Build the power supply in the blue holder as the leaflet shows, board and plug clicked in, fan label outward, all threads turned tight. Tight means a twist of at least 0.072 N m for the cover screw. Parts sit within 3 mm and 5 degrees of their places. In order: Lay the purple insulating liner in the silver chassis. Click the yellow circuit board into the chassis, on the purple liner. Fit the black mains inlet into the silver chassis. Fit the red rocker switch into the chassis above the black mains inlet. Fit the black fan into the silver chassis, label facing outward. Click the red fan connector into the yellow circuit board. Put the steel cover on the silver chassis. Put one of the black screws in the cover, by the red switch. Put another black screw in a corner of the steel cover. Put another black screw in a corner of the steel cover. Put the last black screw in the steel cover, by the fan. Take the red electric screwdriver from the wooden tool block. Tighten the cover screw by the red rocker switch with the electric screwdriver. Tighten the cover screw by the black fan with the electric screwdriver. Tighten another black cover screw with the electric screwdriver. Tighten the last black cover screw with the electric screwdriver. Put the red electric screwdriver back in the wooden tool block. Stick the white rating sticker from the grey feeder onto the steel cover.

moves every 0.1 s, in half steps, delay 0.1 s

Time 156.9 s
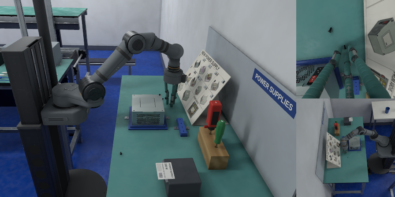C528 R539663545500600500580500560026e488571521

hold
R500502500
R500502500500500500484
hold
hold
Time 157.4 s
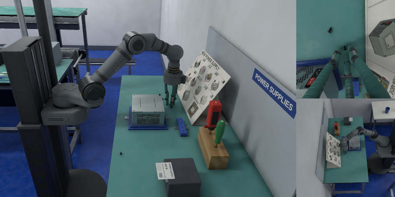C528 R539664545500600501579500561024e489571521

hold
hold
hold
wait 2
R500486500
R500470496
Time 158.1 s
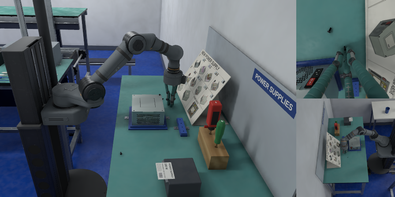C528 R539664545500600501579500561012e489571521

R496454484498502500500
R491444469496502500500
R487432447496502500500
R481426430494502501500
R480424418492504501500
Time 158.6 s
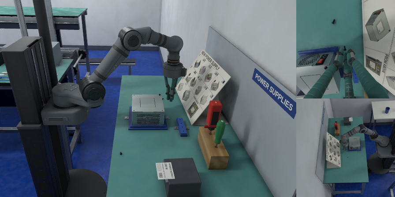C528 R537649537501600498580500560012e484566518

R477428414492504501500
R476442406490504501500
R471460396490504501500
R471476392490506501500
R471488392490506501500
